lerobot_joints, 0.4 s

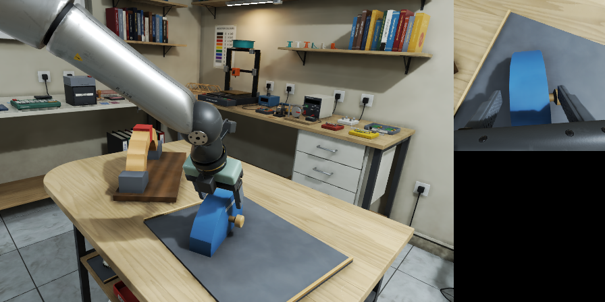R joints 53 36 23 93 19 38 -71, 593 -284 93, 46 19 -87, 38 -93 0, 80. Torso joints 428. Base. Camera 162 -710 406, 68 66 -32, 71 -70 6
{"j1.pos": 52.6, "j2.pos": 36.1, "j3.pos": 23.3, "j4.pos": 92.7, "j5.pos": 18.9, "j6.pos": 38.3, "j7.pos": -70.8, "grip.pos": 73, "t1.pos": 427.9, "forward.pos": 0.0, "left.pos": 0.0, "turn_left.pos": 0.0}

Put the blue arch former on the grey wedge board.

{"j1.pos": 53.2, "j2.pos": 35.1, "j3.pos": 23.5, "j4.pos": 92.9, "j5.pos": 19.0, "j6.pos": 39.2, "j7.pos": -71.0, "grip.pos": 73, "t1.pos": 428.0, "forward.pos": 0.0, "left.pos": -0.1, "turn_left.pos": 0.0}
